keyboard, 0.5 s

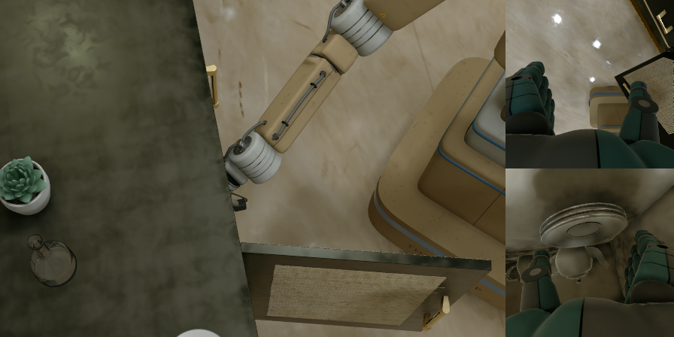R -176 1578 483, -76 58 -30, 21 -22 -95, 156, tips 0 -96 181, 43 93 184, 14 93 184, -14 93 184, -43 93 184. L 466 1403 30, 0 100 0, -83 0 56, 156, tips 0 97 180, 43 -93 183, 14 -93 183, -14 -93 183, -43 -93 183. Camera 1653, 1 93 36, 100 -1 0

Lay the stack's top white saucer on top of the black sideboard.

R> a2 f23 w3 l1
